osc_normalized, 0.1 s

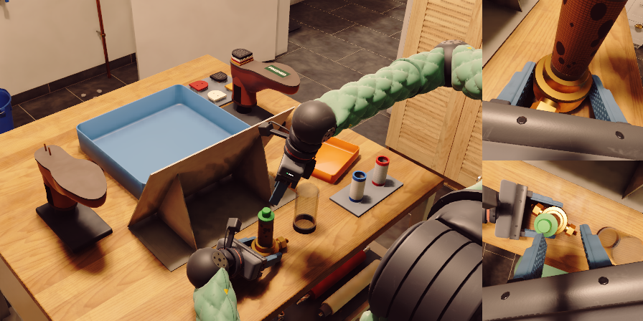R 573 -30 182, 28 15 -95, 53 -85 2, 44. L 575 4 21, 8 -90 -42, -100 -9 0, 68. Camera -67 692 993, 58 -55 -60, -69 -73 1

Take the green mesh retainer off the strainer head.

[-0.003, 0.045, 0.012, 0.013, -0.014, -0.033, 0.20, 0.001, 0.002, -0.001, 0.000, 0.000, 0.000, -0.05]
